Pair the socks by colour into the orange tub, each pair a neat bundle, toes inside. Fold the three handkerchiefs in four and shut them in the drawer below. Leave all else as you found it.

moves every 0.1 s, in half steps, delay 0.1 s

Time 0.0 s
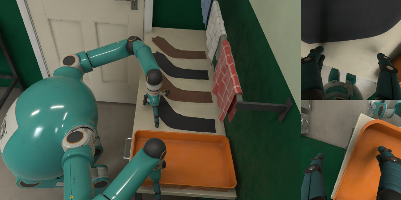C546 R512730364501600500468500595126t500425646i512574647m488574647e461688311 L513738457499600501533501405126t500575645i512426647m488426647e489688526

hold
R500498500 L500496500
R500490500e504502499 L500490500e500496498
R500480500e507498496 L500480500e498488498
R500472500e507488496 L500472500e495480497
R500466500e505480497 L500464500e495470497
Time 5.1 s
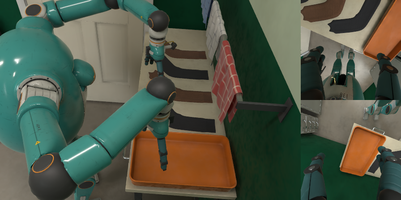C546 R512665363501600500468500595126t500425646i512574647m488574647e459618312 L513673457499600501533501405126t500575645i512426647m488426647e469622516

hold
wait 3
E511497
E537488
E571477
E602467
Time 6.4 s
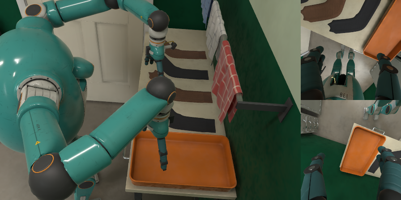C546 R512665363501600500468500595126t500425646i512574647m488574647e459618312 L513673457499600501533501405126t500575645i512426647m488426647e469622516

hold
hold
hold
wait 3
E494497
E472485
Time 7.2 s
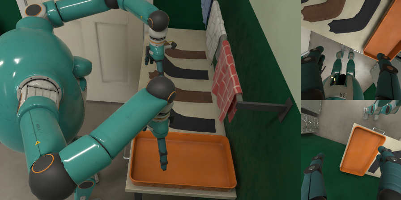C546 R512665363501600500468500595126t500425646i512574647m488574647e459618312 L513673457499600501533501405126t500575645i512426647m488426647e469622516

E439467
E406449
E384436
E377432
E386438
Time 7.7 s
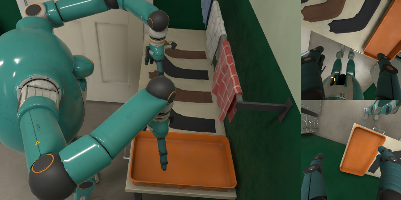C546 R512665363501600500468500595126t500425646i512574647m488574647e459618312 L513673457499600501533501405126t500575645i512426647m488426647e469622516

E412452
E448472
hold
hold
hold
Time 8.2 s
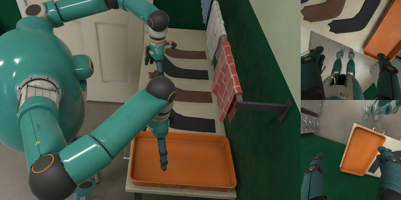C546 R512665363501600500468500595126t500425646i512574647m488574647e459618312 L513673457499600501533501405126t500575645i512426647m488426647e469622516

hold
hold
hold
L494508511500498500500t500495500i500505500m500505500
L487518525t500488500i500512500m500512500
L480528540500496500500t500488500i500512500m500512500
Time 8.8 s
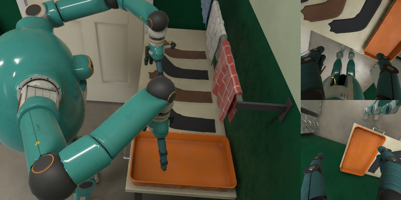C546 R512665363501600500468500595126t500425646i512574647m488574647e459618312 L512675459499600501533501406120t500569646i512432647m488432647e468623519

L477536549500496500500t500490500i500511500m500511500
L476538553500496500500t500493500i500511500m500511500
L476538553500494500500t500495500i500511500m500511500
L474540552500494500500t500495500i500511500m500511500
L474540552500494500500t500494500i500511500m500511500
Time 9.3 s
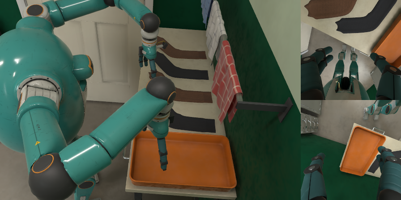C546 R512665363501600500468500595126t500425646i512574647m488574647e459618312 L505685473500600501538501407089t500557646i512450647m488450647e462628535

L476538553t500492500i500511500m500511500
L476538553500496500500t500491500i500511500m500511500
L474540552500494500500t500491500i500510500m500510500
L474540552499494502500t500491500i500505500m500505500
L476538553500496500500t500492500i500504500m500504500
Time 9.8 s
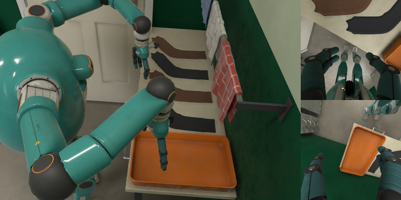C546 R512665363501600500468500595126t500425646i512574647m488574647e459618312 L497697490500600500543500410061t500543646i512465647m488465647e453634548

L476536551500496500500t500490500
L478534547500494500500t500496499i500506499m500506499
L480530540t500498500i500501500m500501500
L485522531500498500500t500498500
L490516522500498500500i500498500m500498500
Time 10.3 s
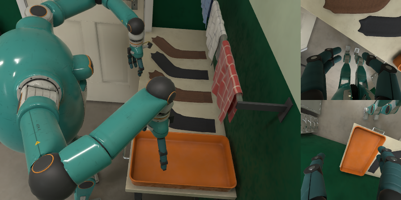C546 R512665363501600500468500595126t500425646i512574647m488574647e459618312 L492705500500600500546500411051t500536646i512468647m488468647e444638558

L494508511
hold
hold
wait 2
R501502498
R503506491501498498500
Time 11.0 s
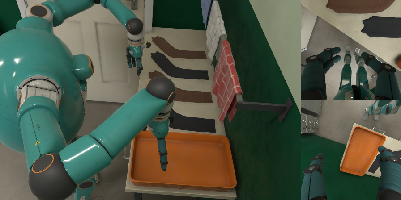C546 R512666363501600500467500595126t500425646i512574647m488574647e459618312 L491706501500600500546500411051t500535646i512467647m488467647e443638558

R506514483
R508524475501498496500e494534485
R512532472499496496500e494548481
R513542473500492494500e495556484
R515552475501490496500e496568482
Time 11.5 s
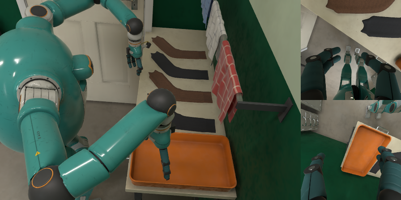C546 R515673357504600501464501593126t500425646i512574647m488574647e457629308 L491706501500600500546500411051t500535646i512467647m488467647e443638559

R514562484501488496500e505580487 L500500500
R518570498502482494500e510588497
R520578515501476496500e521596507 Le503496499
R523578537502472494500e530602519
R525574562501466492500e540594533
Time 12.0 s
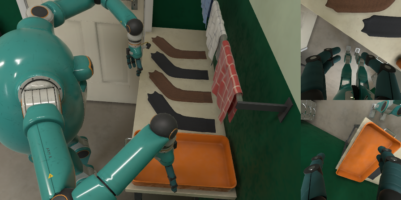C546 R521695360508600504444501583126t500425646i512574647m488574647e461653308 L491705501501600500546500411051t500535646i512467647m488467647e443637559

R525578582500462494500e550596547
R525564601501458492500e555588557
R521552617500454487500e557576568
R516540626499452485500e560566578
R510522630498452482500e558552583
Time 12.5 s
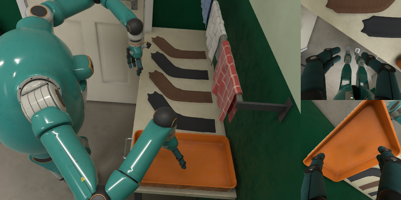C546 R527710391516599507415510552126t500425646i512574647m488574647e477676326 L491706501500600500546500411051t500535646i512467647m488467647e443637558

R504514630496454482500e556542585
R500502623496456482500e552528583
R496496611497460484500e544520576
R493490595497466484500e534512567
R491490577499474485500e526506553
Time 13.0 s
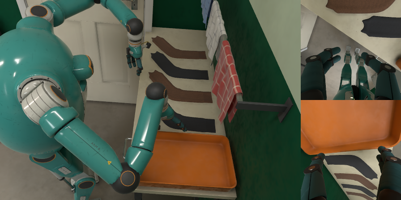C546 R527709422528595511405526516126t500425646i512574647m488574647e491684348 L491705501500600500546500411051t500535646i512467647m488467647e443637558

R491492558499480489500e518504540
R494494536498486493500
R499496516499494496500
hold
hold
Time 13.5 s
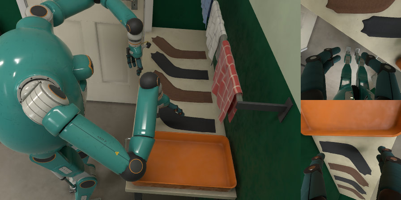C546 R526708429532594512405531508126t500425646i512574647m488574647e494684354 L491706501500600500546500411051t500535646i512467647m488467647e443638558

hold
B503498501
B513492502
B525483504
B535476505
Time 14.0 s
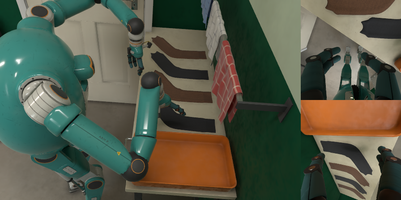C546 R534708428532594513405531507126t500425646i512574647m488574647e500684353 L498705500501600500547500412051t500535646i512467647m488467647e449637557

B541473506
R503500499 B541473506
B535476506
B525483504
B512492502
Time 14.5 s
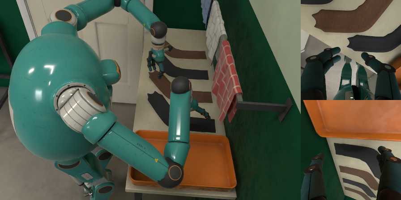C546 R557709424531594513405531505126t500425646i512574647m488574647e525684349 L520706496500600500549500413051t500535646i512467647m488467647e470638552

hold
hold
hold
hold
hold
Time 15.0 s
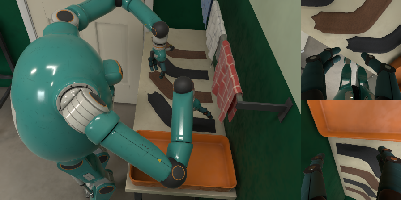C546 R556708425531594513405531505126t500425646i512574647m488574647e526684349 L519706496500600500549500413051t500535646i512467647m488467647e470638552

hold
hold
hold
hold
E499504
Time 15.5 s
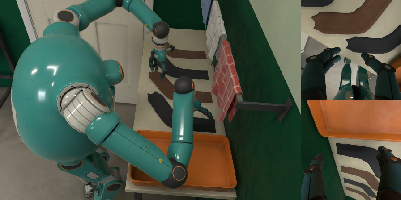C546 R556708425531594513405531505126t500425646i512574647m488574647e526684349 L519706496500600500549500413051t500535646i512467647m488467647e470638552

E495523
E488555
E481587
E477608
E477611
